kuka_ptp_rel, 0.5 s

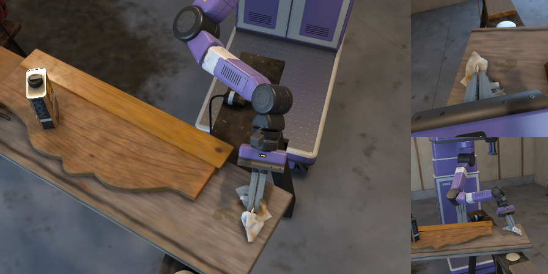R joints 40 53 -84 101 -163 71 52, 979 110 816, 74 7 -67, 10 -100 0, 3. Torso joints 352. Camera 1563 176 1959, -54 -17 -83, -30 95 0

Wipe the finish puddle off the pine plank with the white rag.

PTP_REL {A1 0.33, A2 -0.05, A3 -2.99, A4 4.45, A5 -1.84, A6 3.28, A7 3.90}
GRIP(5.0)
